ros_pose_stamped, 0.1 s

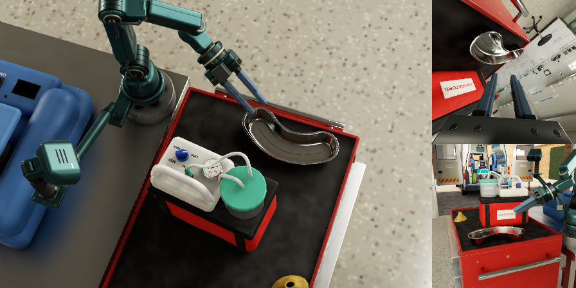R 318 -13 132, 78 -33 -53, 61 59 53, 27. Camera 595 -683 1589, -21 34 -92, 93 35 -8
pose: {position: {x: 0.3179, y: -0.0128, z: 0.1316}, orientation: {x: 0.446, y: 0.752, z: 0.068, w: 0.481}}
gripper: {position: 0.0271}

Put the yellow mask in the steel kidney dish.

pose: {position: {x: 0.2910, y: -0.0223, z: 0.1116}, orientation: {x: 0.463, y: 0.769, z: 0.000, w: 0.442}}
